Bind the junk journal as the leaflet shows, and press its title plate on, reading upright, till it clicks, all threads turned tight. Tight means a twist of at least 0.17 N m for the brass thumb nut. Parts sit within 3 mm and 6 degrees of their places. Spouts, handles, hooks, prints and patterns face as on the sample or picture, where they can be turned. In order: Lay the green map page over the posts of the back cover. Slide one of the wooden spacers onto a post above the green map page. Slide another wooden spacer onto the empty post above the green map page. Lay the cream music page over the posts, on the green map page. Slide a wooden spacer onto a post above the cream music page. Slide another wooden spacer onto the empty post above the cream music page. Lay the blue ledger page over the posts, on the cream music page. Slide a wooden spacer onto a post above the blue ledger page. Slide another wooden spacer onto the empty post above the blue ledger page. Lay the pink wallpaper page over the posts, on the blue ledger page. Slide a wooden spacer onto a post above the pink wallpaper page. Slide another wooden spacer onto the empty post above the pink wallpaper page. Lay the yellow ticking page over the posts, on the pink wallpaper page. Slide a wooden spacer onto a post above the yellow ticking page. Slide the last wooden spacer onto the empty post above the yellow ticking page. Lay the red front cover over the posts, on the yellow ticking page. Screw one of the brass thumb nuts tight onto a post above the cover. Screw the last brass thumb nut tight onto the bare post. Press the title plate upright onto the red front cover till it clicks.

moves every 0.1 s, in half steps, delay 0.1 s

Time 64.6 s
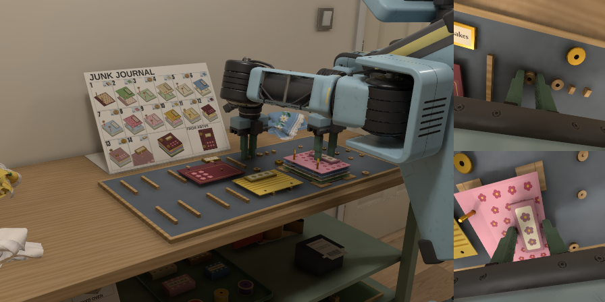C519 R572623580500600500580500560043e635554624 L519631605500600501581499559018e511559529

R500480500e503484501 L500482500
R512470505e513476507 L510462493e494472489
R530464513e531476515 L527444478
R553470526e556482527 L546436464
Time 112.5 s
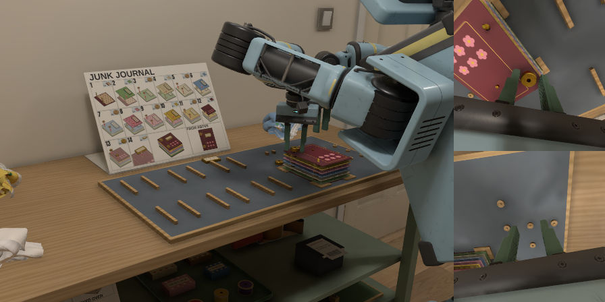C519 R578618634500600500573500568036e656556633 L551615580501600501400501503032e507538519

L500498500500390500500e508482502
L500500500500390500500
L500500500500390500500
L501500502500390500500
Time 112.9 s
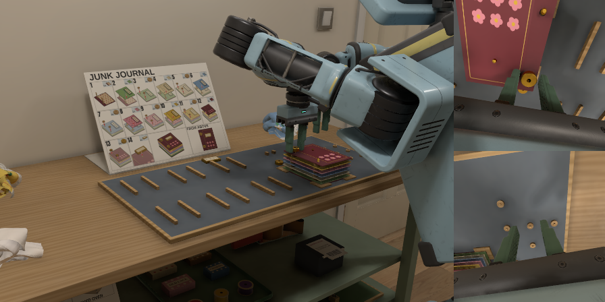C519 R578618634500600500573500568036e656556633 L551615580501600501431501428032e508535520

L501500502498390501500e510482506
L500500500498394501500
L500500500500410500500
L500500500500432500500e507484501
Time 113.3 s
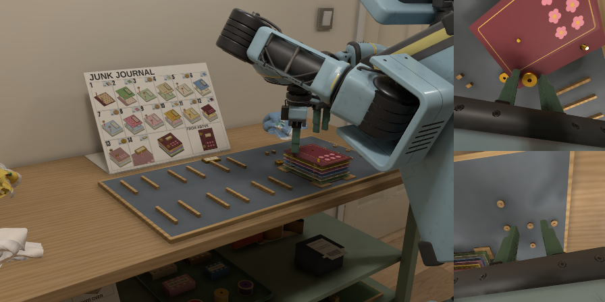C519 R578618634500600500573500568036e656555633 L551615580500600500495500400032e510532521

L500500500500462500500
hold
L500500500
L500500500500502500468
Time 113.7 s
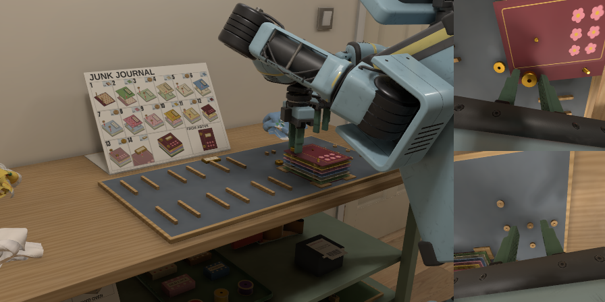C519 R579618634500600500573500568036e656556633 L551615580501600501527501404032e511530521

hold
hold
hold
L500500500500504500500
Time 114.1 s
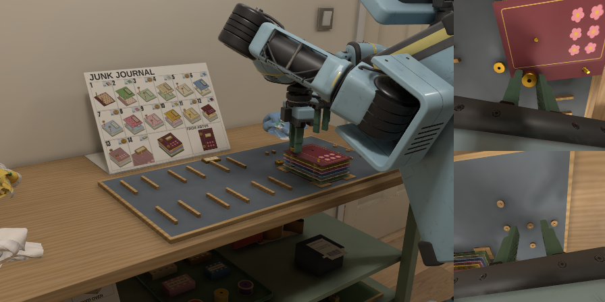C519 R578618634500600500573500568036e656556633 L551615580501600501527501404024e511530521

L500500500500522500500
L500502500500544500500
L500502500500572500500
L500502500500594500500
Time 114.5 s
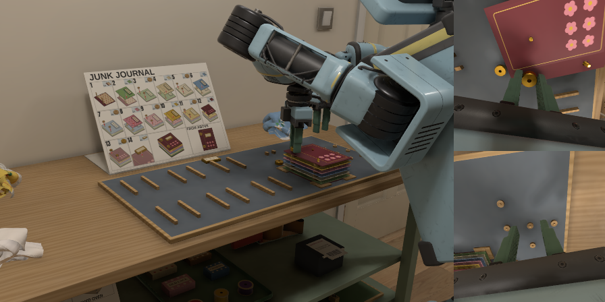C519 R578618634500600500573500568036e656556633 L551615580500600501503501400024e510532520

L500504500500602500500e492516498
L500504500500604500500
L500504500500606500500
L500504500500606500500e495512498
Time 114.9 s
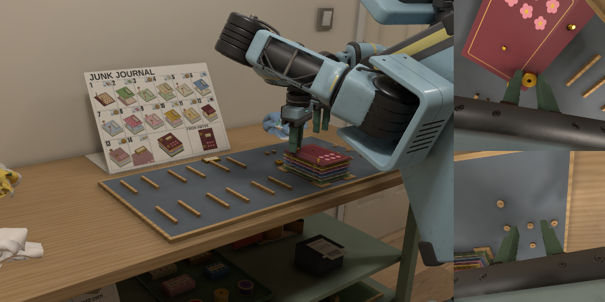C519 R578618634500600500573500568036e656556633 L551615580500600501441501419024e509535520

L500504500500604500500
L498504501500604500500
L498504501500606500500
L498504501500606500500e495514498
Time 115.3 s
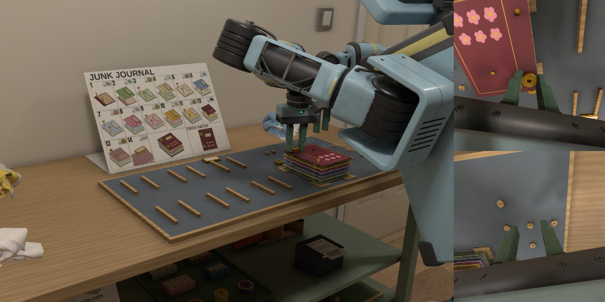C519 R579618634500600500573500568036e656556633 L551615580500600501400500495024e507539520

L498504501500604500500
L498504501500604500500
L498502501500606500500e498510501
L498502501500606500500
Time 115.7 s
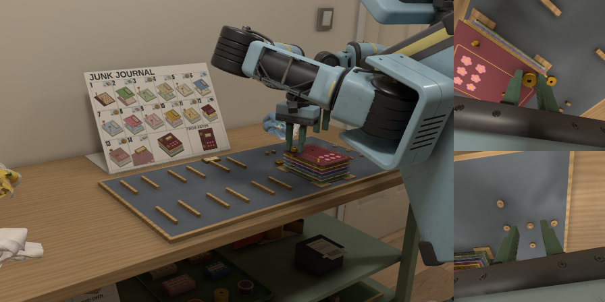C519 R579618634500600500573500568036e656556633 L551615580500600501426500568024e506541519

L498502501500604500500
L498502501500604500500e497510499
L498502501500604500500
L501502502500604500500
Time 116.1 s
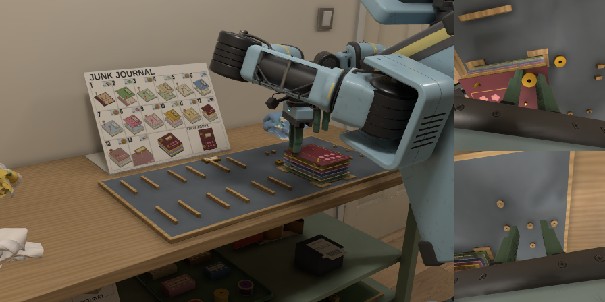C519 R578619634500600500573500568036e656556633 L551615580500600501497499600024e505544519

L501502502500604500500e498510501
L501502502500604500500
L500502500500604500500
L500502500500604500500e501504502
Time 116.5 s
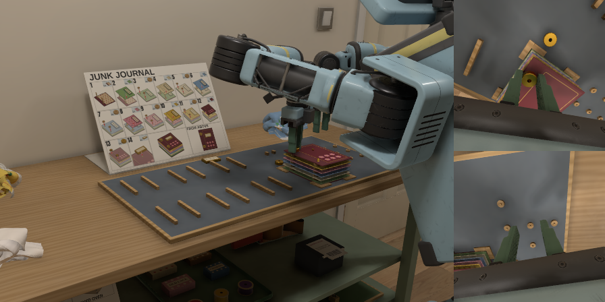C519 R578618634500600500573500568036e656556633 L551616580501600501568499573024e505546519

L501502502500604500500
L501502502500604500500
L500502500500604500500
L500502500500602500500e502502504
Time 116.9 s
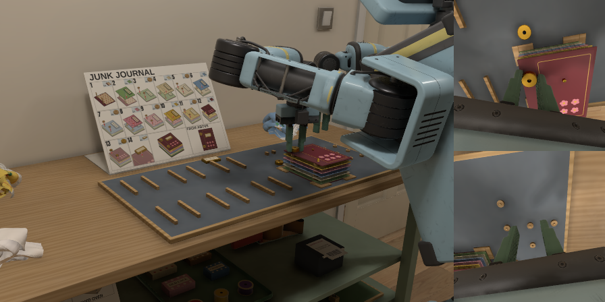C519 R578618634500600500573500568036e656556633 L551616580501600501600499503024e504548519

L500502500500584500500
L500502500500558500500
L500502500500532500500
hold
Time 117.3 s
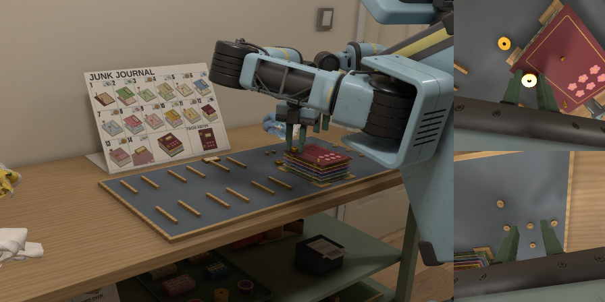C519 R579618634500600500573500568036e656556633 L551616580501600501588500453024e504548519

hold
L500502500500498500510
L500502500500500500508
hold
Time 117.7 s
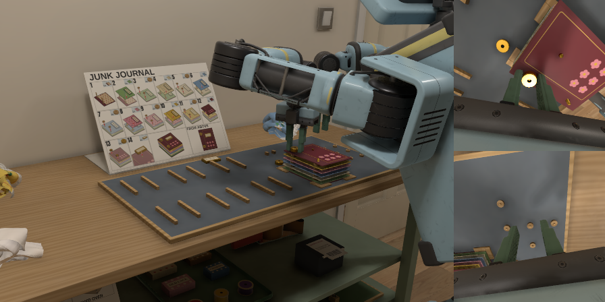C519 R578618634500600500573500568036e656556633 L551616580501600501586500449024e504548519

hold
L500500500500494500500
L500500500500476500500
L500498500500452500500
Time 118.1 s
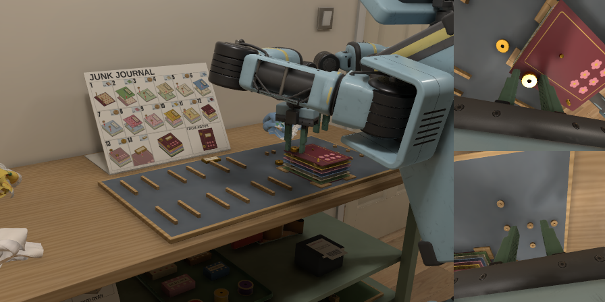C519 R578618634500600500573500568036e656556633 L551616580501600501588500452032e504548519

L498498501500424500500
L498498501500402500500e501490502
L500500500500392500500
L500500500500390500500
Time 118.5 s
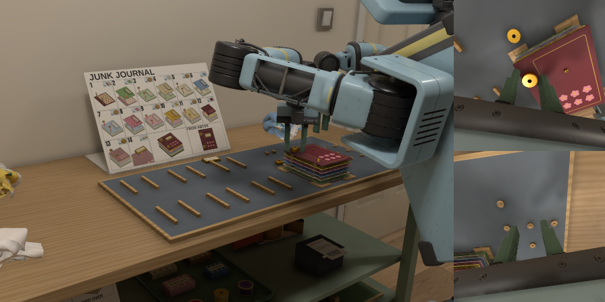C519 R578618634500600500573500568036e656556633 L551616580501600501599499511032e505547519

L500500500500390500500e502490499
L498500501500390500500
L500500500500390500500
L499500498500390500500e502490499
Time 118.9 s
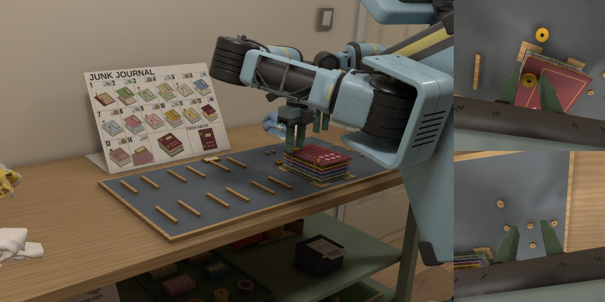C519 R578618634500600500573500568036e656556633 L551616580500600501559499581032e505546519

L499500498500390500500
L500500500500390500500e506484503
L502500499500390500500
L500498500500390500500
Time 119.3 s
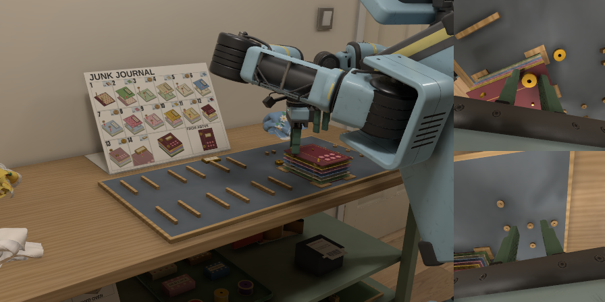C519 R578619634500600500573500569036e656556633 L551616580500600501479499598032e506542519

L500498500500390500500
L500500500500390500500e506484503
L502500499500390500500
L502500499500390500500
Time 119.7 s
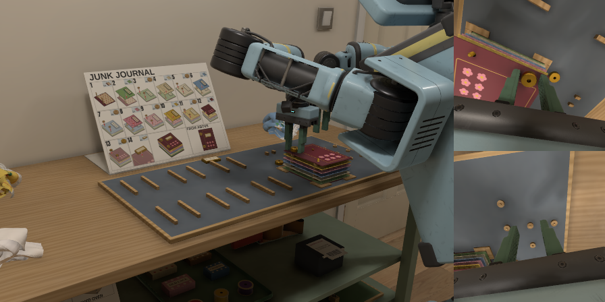C519 R578618634500600500573500568036e656556633 L551615580500600501414500550032e507540519

L502502499500390500500
L500500500500392500500e504484500
L500500500500392500500
L500498500500390500500
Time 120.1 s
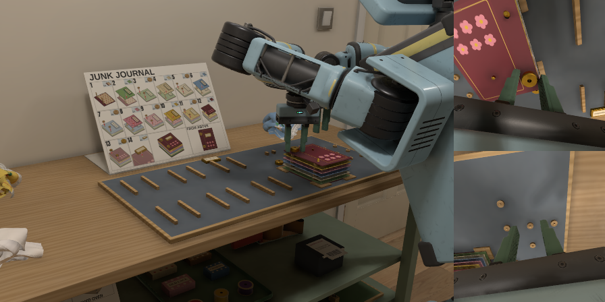C519 R578618634500600500573500568036e656556633 L551616580501600501404501471032e507537520

L500500500500390500500e508482502
L500500500500390500500
L501500502498390501500
L500500500498394501500e509482504
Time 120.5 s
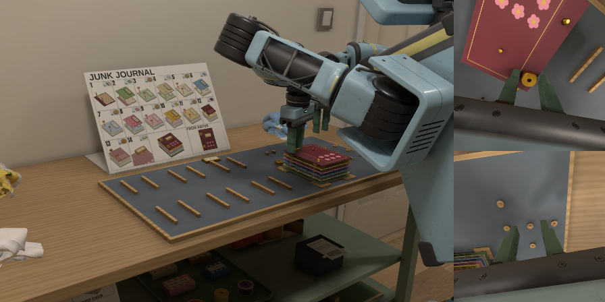C519 R578618634500600500573500568036e656556633 L551616580501600501458501409032e509534520

L500500500500412500500
L500500500500436500500
L500500500500466500500
hold
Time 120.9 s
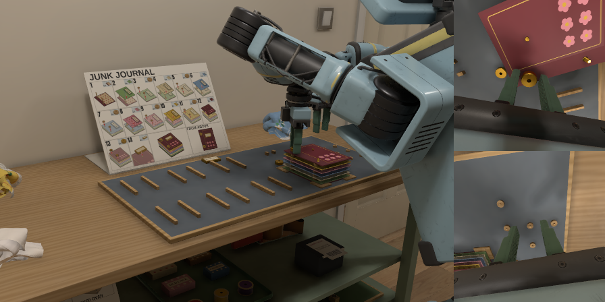C519 R578618634500600500573500568036e656556633 L551616580500600500515500401032e510531521

L500500500
L500500500500500500468
hold
hold
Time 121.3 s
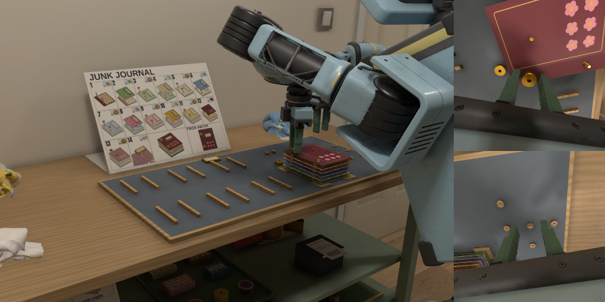C519 R578618634500600500573500568036e656556633 L551616580501600501517501401024e510531521

hold
L500500500500504500500
L500500500500524500500
L500502500500548500500
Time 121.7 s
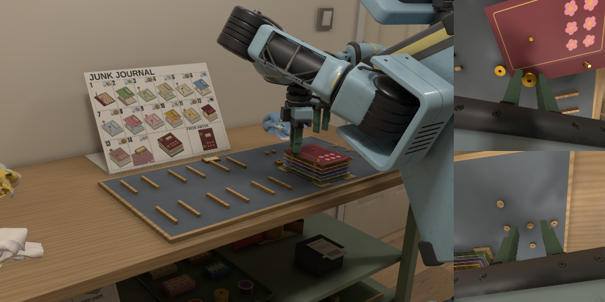C519 R578618634500600500573500568036e656556633 L551616580501600501509501400023e510532520

L500502500500576500500e496512500
L500504500500598500500
L500504500500608500500
L500504500500610500500e496512500
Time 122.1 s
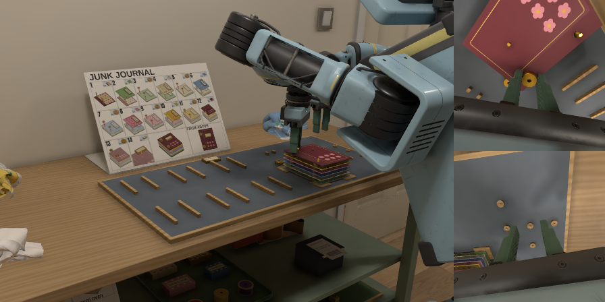C519 R578618634500600500573500568036e656556633 L551616580500600501444501417023e508535520

L500504500500610500500
L500504500500610500500
L500504500500610500500
L500504500500610500500e495514498
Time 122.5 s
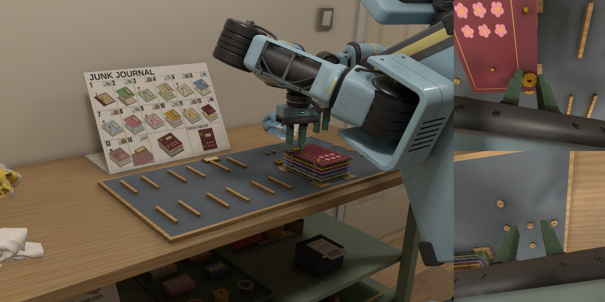C519 R578618634500600500573500568036e656556633 L551616580500600501401500485023e507538520

L500504500500610500500
L498504501500610500500
L498504501500610500500e494514497
L498504501500610500500
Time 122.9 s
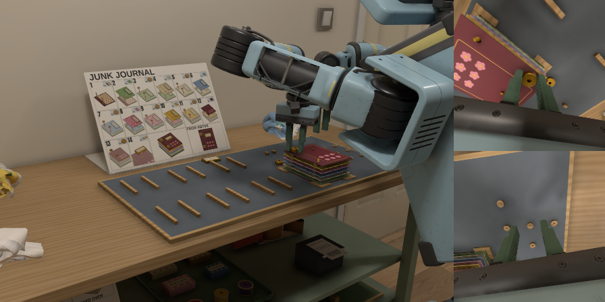C519 R579618634500600500573500568036e656556633 L551616580500600501422500563023e506541519

L498504501500610500500e498510501
L498504501500610500500
L498504501500610500500
L498504501500610500500e498512501
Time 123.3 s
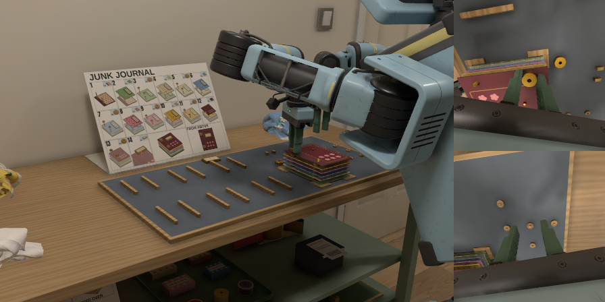C519 R579618634500600500573500568036e656556633 L551616580500600501495499600023e505544519

L498504501500610500500
L501504502500610500500
L501504502500610500500e498510501
L501502502500610500500
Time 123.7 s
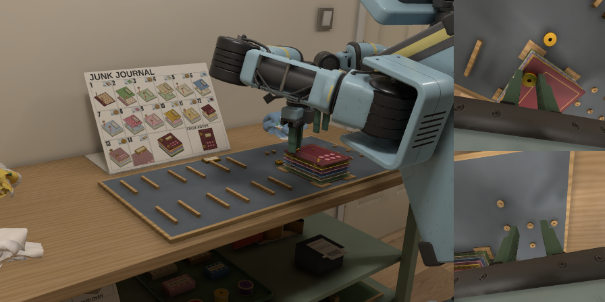C519 R578618634500600500573500568036e656556633 L551616580501600501570499571023e505546519

L501502502500610500500
L500502500500610500500e499506503
L501502502500610500500
L501502502500606500500
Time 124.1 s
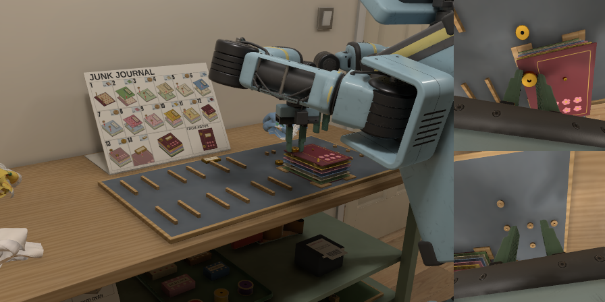C519 R579618634500600500573500568036e656556633 L551616580501600501600499496023e504547519

L501502502500586500500
L500502500500562500500e501502502
L500502500500534500500
L500502500500512500500
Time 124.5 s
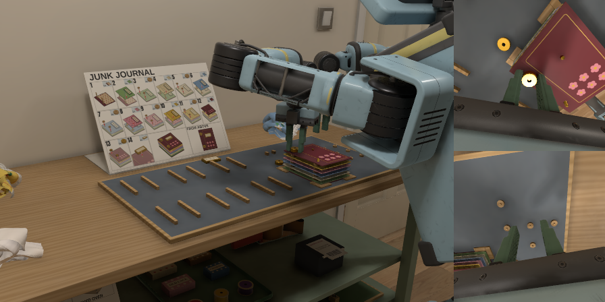C519 R579618634500600500573500568036e656556633 L551616580501600501587500450023e504548519

hold
hold
L501502502500500500510
L501502502500500500508
